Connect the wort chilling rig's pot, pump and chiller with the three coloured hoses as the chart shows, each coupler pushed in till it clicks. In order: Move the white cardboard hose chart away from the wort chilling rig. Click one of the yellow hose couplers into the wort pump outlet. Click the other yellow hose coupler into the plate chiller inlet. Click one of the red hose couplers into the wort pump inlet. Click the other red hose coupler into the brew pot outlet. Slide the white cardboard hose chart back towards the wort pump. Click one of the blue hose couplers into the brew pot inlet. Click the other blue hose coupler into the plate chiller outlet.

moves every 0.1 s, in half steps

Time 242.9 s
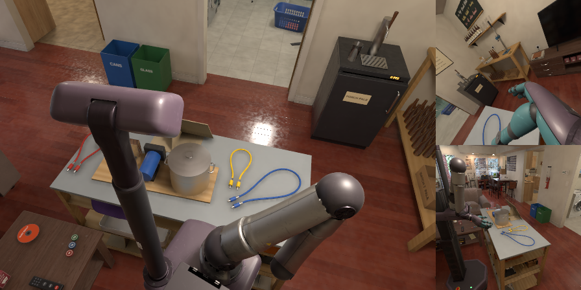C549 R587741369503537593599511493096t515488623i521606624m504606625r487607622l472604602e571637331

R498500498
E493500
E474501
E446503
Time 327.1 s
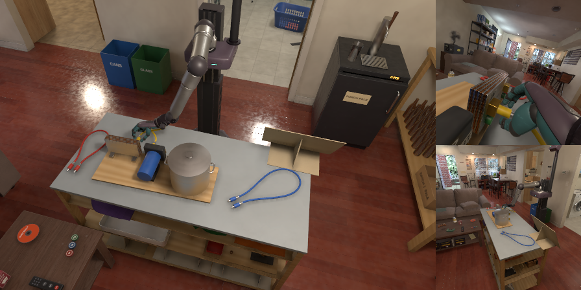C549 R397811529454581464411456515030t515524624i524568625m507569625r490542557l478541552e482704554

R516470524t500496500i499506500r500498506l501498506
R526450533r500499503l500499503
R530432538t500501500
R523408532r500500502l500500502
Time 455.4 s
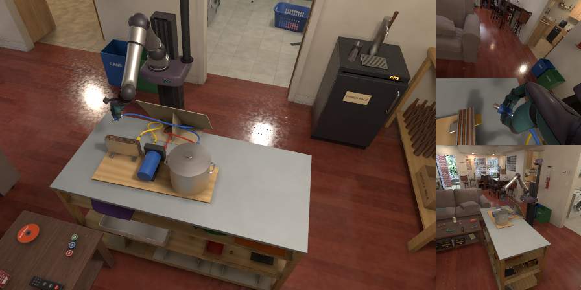C549 R370783541491597479434510574015t515532624i523562625m507562625r490543556l478542551e407675600

R490546519482460481500
R490546519482460481500
R488546519483462478500
R487548518483462478500
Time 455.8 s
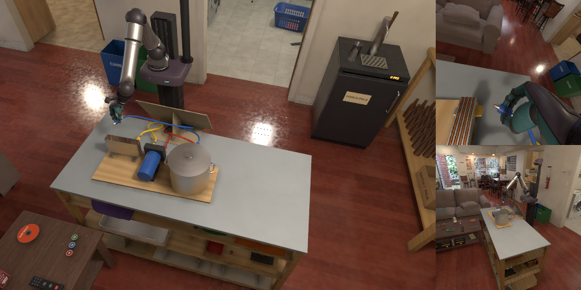C549 R369791543507595469421524556015t516532624i523562625m507562625r490543556l478542551e402672605

R489550515485462476500
R488552513485462476500
R486556509488464473500
R486556507488466473500e404526506
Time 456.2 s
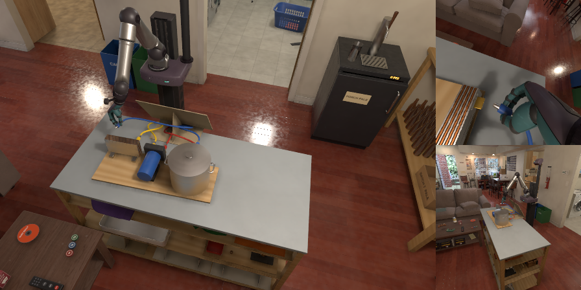C549 R368800545528589465415540535015t516532624i523562625m507561625r490543556l478542551e393672607

R487556500491470476500e394536508
R488552496492474479500t500529488i499485494m499486493e396542507
R491546493494484485500e422542497
R494536489e453534490
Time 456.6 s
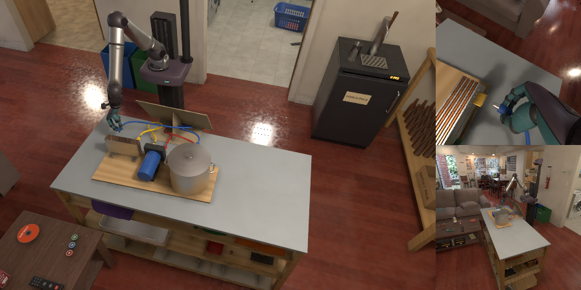C549 R366809544544583466417552520015t516532624i524561625m507561625r490543556l478542551e376679608

R497524493499496496500i498486495
hold
R500502500
hold
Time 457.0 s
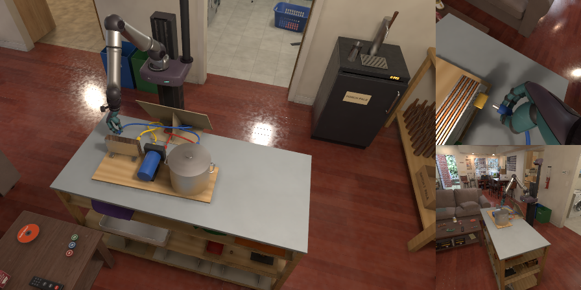C549 R366812543546582466417553518015t516532624i525561625m507561625r490543556l478542551e374682606

hold
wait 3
R501498502
hold
hold
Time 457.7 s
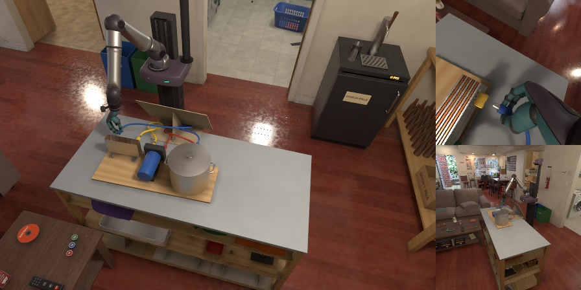C549 R366812543546582466417553518015t515532624i525561625m507561625r490543556l478542551e374681606

hold
hold
Rt502530488i497487496
hold
hold
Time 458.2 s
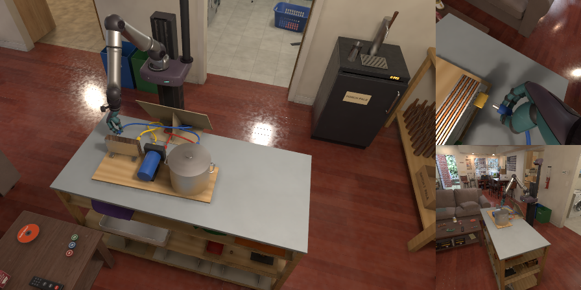C549 R366812543546582466417553518015t515532624i525561625m507561625r490543556l478542551e374681606

hold
hold
hold
hold
hold
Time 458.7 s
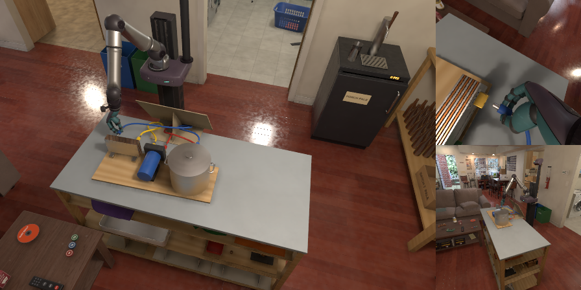C549 R366812543546582466417553518015t516532624i525561625m507561625r490543556l478542551e374681606

hold
hold
hold
hold
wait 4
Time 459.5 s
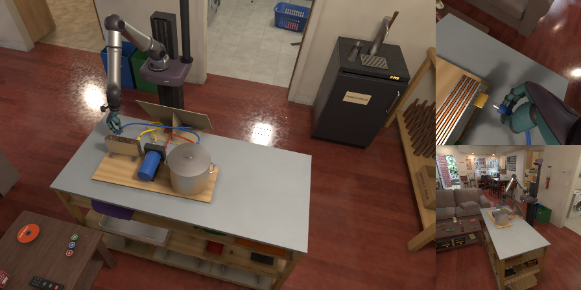C549 R366812543546582466417553518015t516532624i525561625m507561625r490543556l478542551e374681606

hold
hold
hold
hold
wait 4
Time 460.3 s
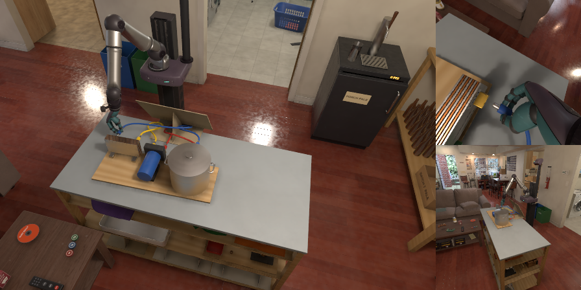C549 R366812543546582466417553518015t516532624i525561625m507561625r490543556l478542551e374681606

Rt503530487i497486494
hold
hold
hold
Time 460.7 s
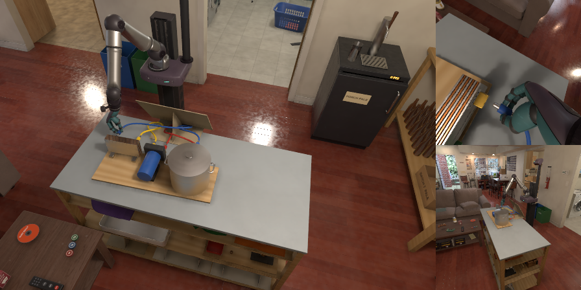C549 R366812543546582466417553518015t516532624i524562625m507561625r490543556l478542551e374681606

hold
hold
hold
hold
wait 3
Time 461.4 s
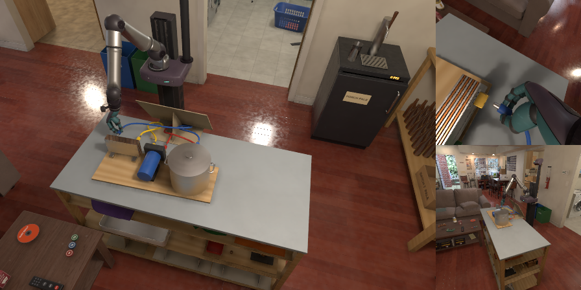C549 R366812543546582466417553518015t516532624i524562625m507561625r490543556l478542551e374681606

hold
hold
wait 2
Rt501529488
hold
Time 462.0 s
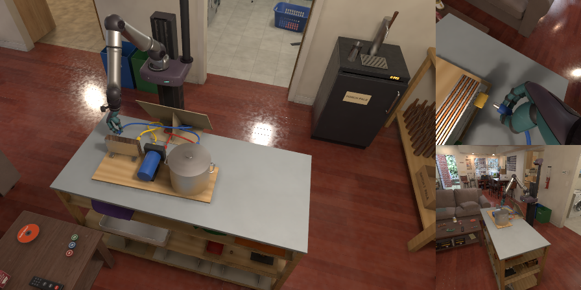C549 R366812543546582466417553518015t516532624i524562625m507561625r490543556l478542551e374681606

R501500502498498501500
R499500498494490502500
R497500493493484503500
R495498487493486503500
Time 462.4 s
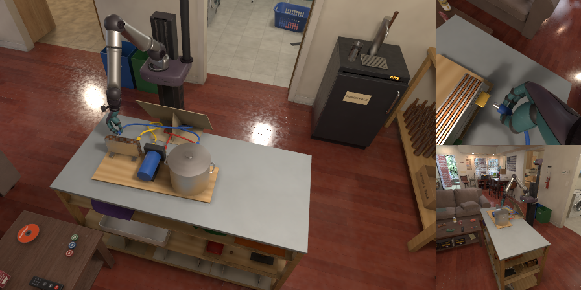C549 R366812542547582467416553512015t516532624i524562625m507561625r490543556l478542551e373682606

R495498481
R495498481
R496498484
R497498486
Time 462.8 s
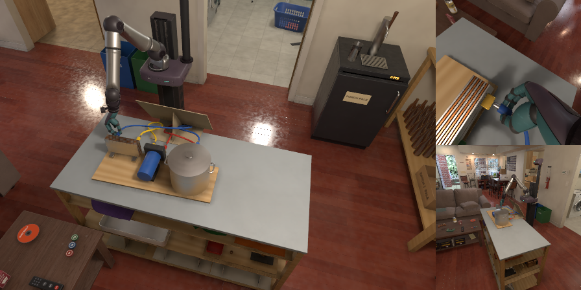C549 R365812539547582466415553510015t516532624i524562625m507561625r490543556l478542551e372683606

R498498488
hold
hold
R499498498
hold
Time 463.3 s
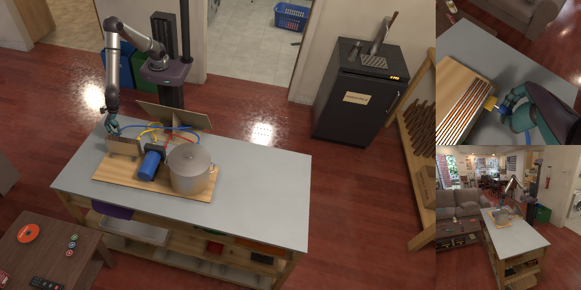C549 R365812538547582467415553510015t516532624i524562625m507561625r490543556l478542551e372684605

hold
R498498494
R498498490
R497498486
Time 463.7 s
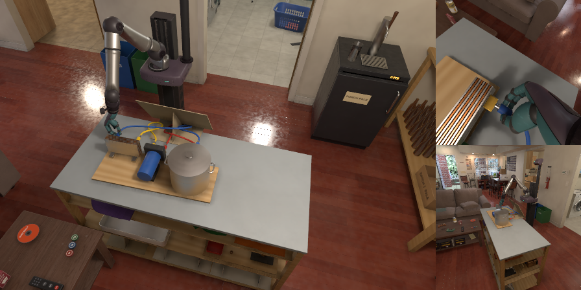C549 R365812537547582467415553510015t515532624i524562625m506561625r490543556l478542551e372684605

R497496482
R499496479
R500496483
R502496482500498513500
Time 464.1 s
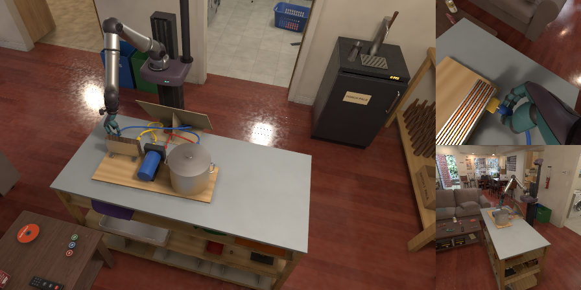C549 R365812536547582467416553510015t514532624i524561625m506561625r490543556l478542551e371685604

R504494482503498525500
R507494480505498537500
R507492480505500541500e624490443
R507494480505500541500e627498446
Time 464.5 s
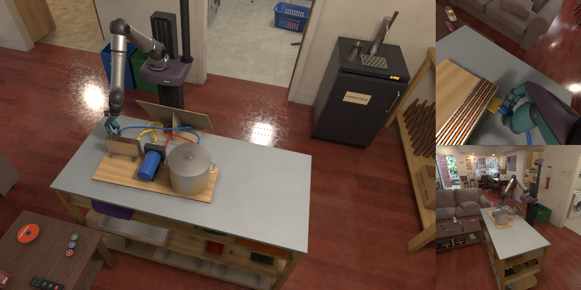C549 R365812535533590471408538512015t513532624i523561624m506561625r490543556l478542551e384683597

R507494480505498541500t506531487e622506450
R507494480505498541500e612514456
R509496478504498544500
R509496478504498544500
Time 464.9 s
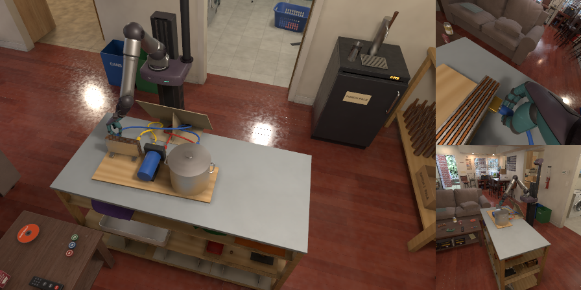C549 R365812535512596475402515513015t512532624i523561624m506561625r490543556l478542551e403684590

R509496478504498539500
R505496479502498529500
hold
R502498489
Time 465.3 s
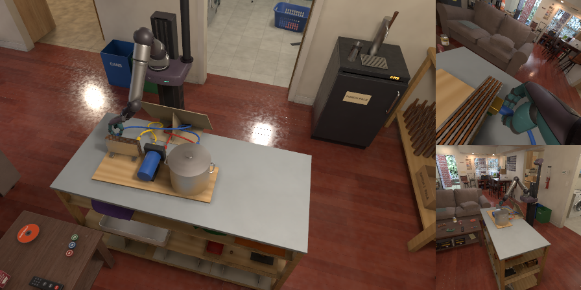C549 R365812534494597478401497514015t512532624i523561625m506561625r490543556l478542551e414688586

R503500501
R503500507
R502498512
hold
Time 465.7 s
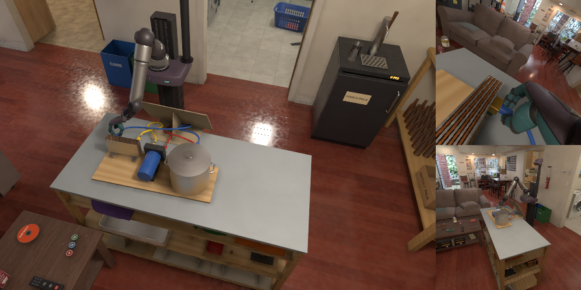C549 R366812534493597477401496513015t514532624i524562625m507561625r490543556l478542551e415687586

Rt503530487m499487494
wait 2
R500500506t500516495i499492498m499493497
Rt500499500i500499500m500499500
R500500504t500498500i500502500m500502500
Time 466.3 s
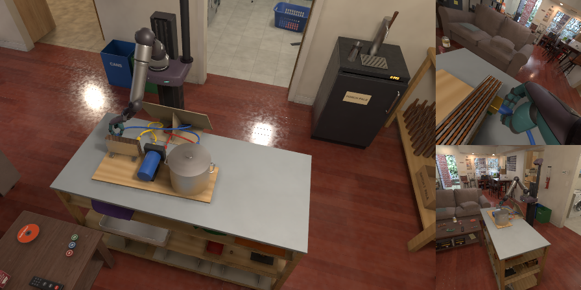C549 R366812534493597477401496513016t515531624i524563625m507562625r490543556l478542551e415687586

R499500503t500496500i500504500m500504500
R499500503t499490500i500510500m500510500r500499502l500499501
R500496504t500477499i499524499m500522499r500498504l501497503
R500482513t500469500i499532500m500529500r500499503l500499504
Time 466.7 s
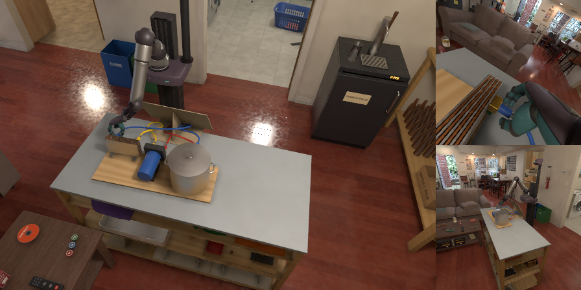C549 R366812535493597477401496513038t515521625i524574625m507573625r490542558l478541552e415687586

R503464520t501468499i499529500m500534500r500499506l500499503
R509440529498500501500t500478498l500501504
R514420531496500500500t500489498i500508498r500499505l501499505
R524400523491502499500i500503499r500500502
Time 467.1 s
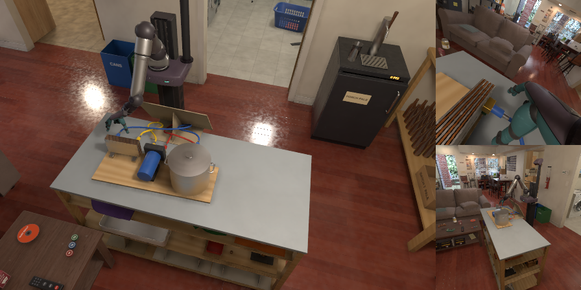C549 R367803538493597476401496513096t515489623i523603625m507606626r490540564l478540557e415680593

R533386515487504500500r500500502e508428591
R547380512483504500500e516432601
R559380516481504501500
R573386524479504501500
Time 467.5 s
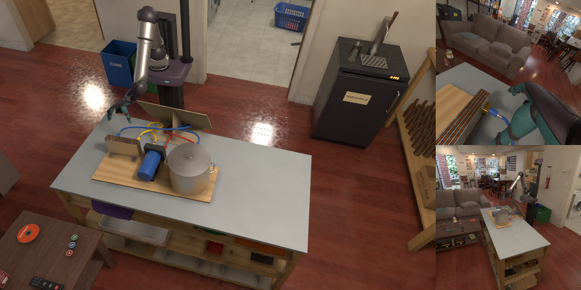C549 R374784540492594468401497515096t515488623i524606624m507606625r490540566l479539559e418668609

R583394533478504504500
R592404540478504504500
R599414546480504503500
R606424550480502503500
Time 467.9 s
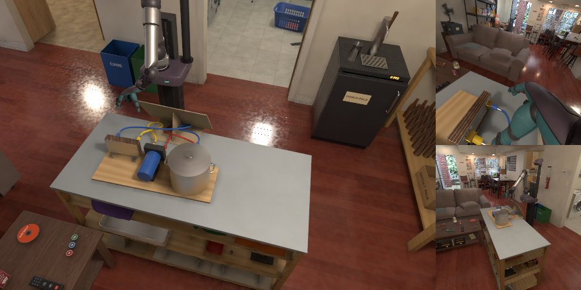C549 R390767545489589457402497518096t515488623i524606624m507606625r490540566l479539559e420661628

R610434553482502503500
R614448558482502503500
R617464561482504503500
R621486566480504503500
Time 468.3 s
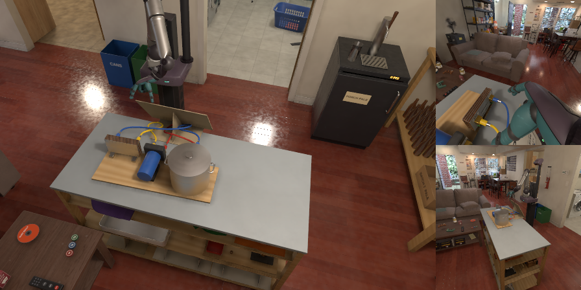C549 R409757554487584447402497519096t515488623i524606624m507606625r490540566l479539559e419658639

R620510568480504503500
R615536568480502503500
R610556565482502503500
R603572564482502503500
